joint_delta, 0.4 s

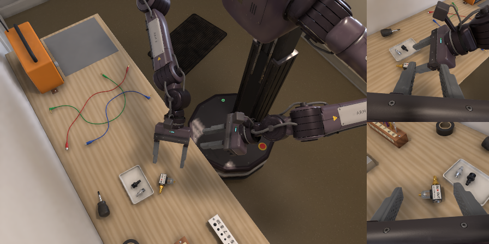R joints 51 8 -83 78 -17 -36 -112, 541 200 107, 54 55 -63, 72 -70 0, 78. L joints -44 61 35 133 -43 -1 -121, 434 246 241, 62 -54 -57, -68 -73 -3, 36. Torso joints 857. Camera 709 526 1088, -26 -38 -89, -83 56 1

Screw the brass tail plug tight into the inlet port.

R505515514536474480515500
